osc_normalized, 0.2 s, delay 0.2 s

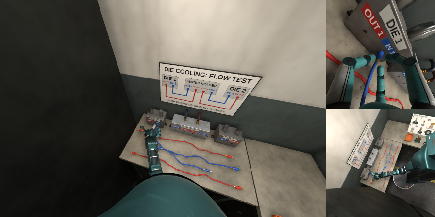R 612 113 60, 87 -29 -41, -8 -89 46, 29, tips 0 -23 152, 19 11 152, -19 11 152. Base. Camera 110 8 851, 68 7 -73, 10 -99 0

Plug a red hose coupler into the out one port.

[-0.100, 0.106, 0.065, -0.011, -0.011, 0.198, 0.59, 0.000, 0.000, 0.000, 0.000, 0.000, 0.000, 0.000, 0.000, 0.000, 0.000, 0.000, 0.000]
